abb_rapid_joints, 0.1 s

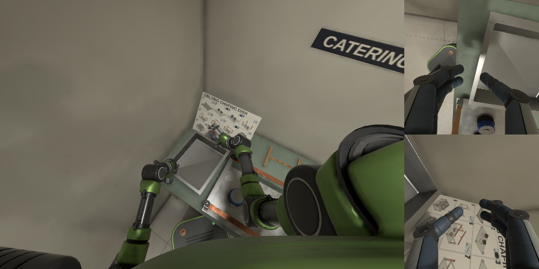R joints 15 -1 81 37 -57 -52, 616 -210 202, 88 45 -16, 20 -4 98, 28, tips 0 -23 146, 12 21 147, -12 22 147. L joints -21 -14 108 18 -58 152, 403 70 167, 0 0 -100, 71 -70 -1, 27, tips 0 23 146, 12 -21 146, -12 -21 146. Torso joints 835. Base. Camera 99 -18 1026, 51 -13 -85, -25 -97 0
T_ROB_R: MoveAbsJ [14.8,-0.6,81.2,36.7,-56.9,-52.1], vmax, fine, tool0;
T_ROB_R: g_MoveTo 27.8;
T_ROB_R: Set_thumb [0.0,-23.1,145.6];
T_ROB_R: Set_index [11.5,21.5,146.6];
T_ROB_R: Set_middle [-11.5,22.1,146.6];
T_ROB_L: MoveAbsJ [-20.5,-13.9,108.1,17.8,-58.2,151.6], vmax, fine, tool0;
T_ROB_L: g_MoveTo 27.2;
T_ROB_L: Set_thumb [0.0,22.9,145.6];
T_ROB_L: Set_index [11.5,-21.4,146.2];
T_ROB_L: Set_middle [-11.5,-21.5,146.2];
Set_torso [834.6];
Set_base [0.0,0.0,0.0];

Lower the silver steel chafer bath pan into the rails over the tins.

T_ROB_R: MoveAbsJ [15.1,3.9,78.6,23.9,-60.2,-71.1], vmax, fine, tool0;
T_ROB_R: Set_thumb [0.0,-23.3,145.3];
T_ROB_R: Set_index [11.5,21.8,147.0];
T_ROB_R: Set_middle [-11.5,21.8,146.9];
T_ROB_L: MoveAbsJ [-21.7,-13.2,105.7,18.3,-56.8,150.7], vmax, fine, tool0;
T_ROB_L: g_MoveTo 27.6;
T_ROB_L: Set_thumb [0.0,23.6,145.2];
T_ROB_L: Set_index [11.5,-21.7,146.3];
T_ROB_L: Set_middle [-11.5,-21.8,146.3];
Set_base [-0.1,0.1,0.0];
